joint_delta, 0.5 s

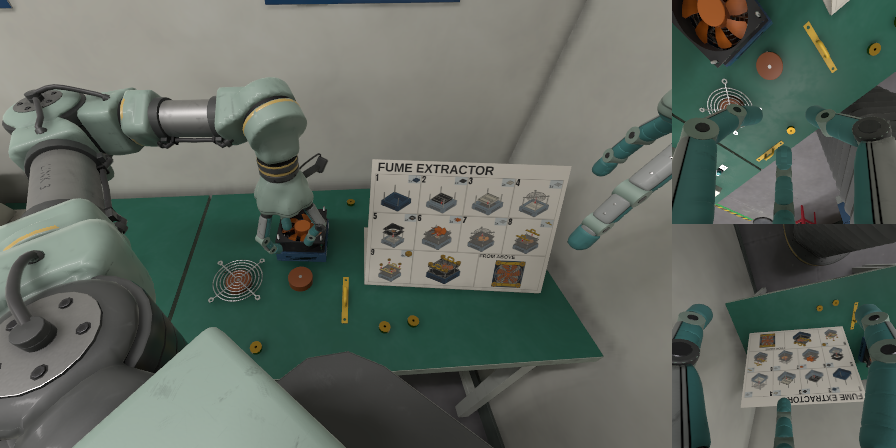R joints 117 20 -85 92 -109 128 121, 447 -54 434, 0 0 -100, 0 100 0, 142, tips 0 -82 147, 71 41 147, -71 41 147. L joints 90 77 -84 134 -125 115 -44, 331 351 219, 1 0 -100, 45 -89 0, 49, tips 0 33 147, 28 -16 146, -28 -16 147. Torso joints 390. Base. Head 38 46. Camera 88 54 645, 54 42 -72, 62 -79 0

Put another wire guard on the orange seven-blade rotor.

R499502498498499499496500 L500495499497499501501500t500499500i500500500m500500499 B462507635
